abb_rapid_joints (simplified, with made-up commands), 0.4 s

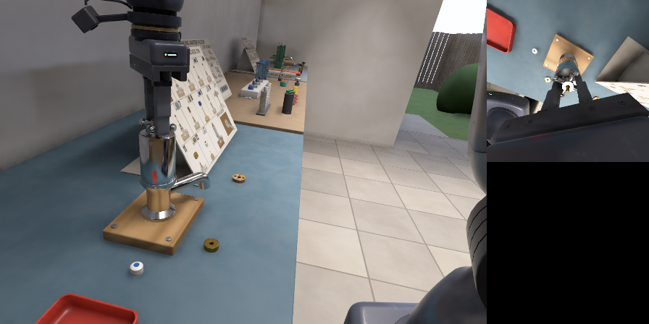R joints 35 29 74 0 77 -65, 444 -271 1047, -1 0 -100, 50 -87 0, 31. Torso joints 488. Camera 353 172 1194, -10 -90 -42, -99 6 11
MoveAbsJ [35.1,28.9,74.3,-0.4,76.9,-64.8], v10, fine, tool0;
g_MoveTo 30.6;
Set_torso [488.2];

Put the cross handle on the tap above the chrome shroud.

g_MoveTo 43.6;
